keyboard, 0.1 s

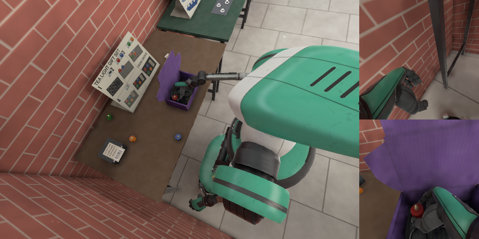R -161 924 531, -46 72 -52, -76 0 65, 20, tips 15 22 124, 15 69 125, 7 45 62, -10 42 56, -22 42 51. L -70 1246 -79, -14 97 21, 81 -1 58, 46, tips 15 -16 125, 21 -77 125, 4 -77 125, -12 -78 122, -27 -79 109. Base. Camera 1784, -13 92 37, 99 14 0

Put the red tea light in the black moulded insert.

R> x16
